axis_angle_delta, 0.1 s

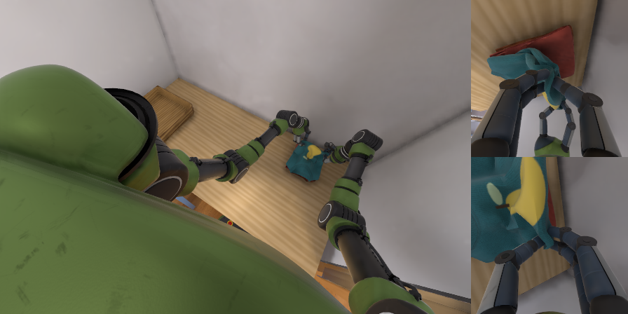R 694 -154 140, 46 23 -86, 89 -9 46, 0, tips 0 -12 144, 12 6 146, -12 2 146. L 693 -18 141, 3 -45 -89, 93 -33 19, 2, tips 0 11 144, 12 -8 146, -12 -8 146. Base. Camera 88 34 896, 38 25 -89, 55 -84 0

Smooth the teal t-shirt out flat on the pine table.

right position: 0.3 0.0 -0.5; rotation: -0.91 0.42 0.00 1.8; thumb: 0.0 2.0 -1.1; index: 0.0 -1.8 -1.0; middle: 0.0 -1.7 -0.9
left position: 0.3 0.0 -0.5; rotation: 0.96 0.02 -0.27 1.9; gripper: 0.0; thumb: 0.0 -2.1 -1.1; index: 0.0 1.7 -0.8; middle: 0.0 1.6 -0.8
base: 0.0 0.0 0.0
